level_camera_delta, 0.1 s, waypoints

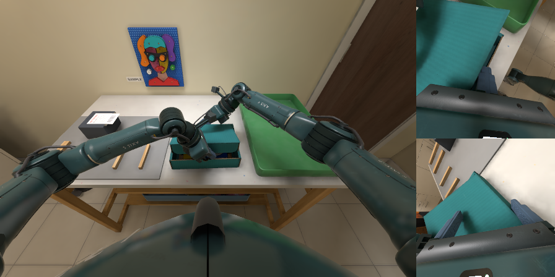R -24 416 483, -70 72 -2, 41 43 80, 109. L 14 418 324, 50 85 15, 29 0 -96, 0. Base. Head 0 46. Camera 500, 0 72 70, 100 0 0

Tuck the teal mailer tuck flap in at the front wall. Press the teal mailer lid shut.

R500504498500499499499 L499499502500499499501 B500500500 E500499
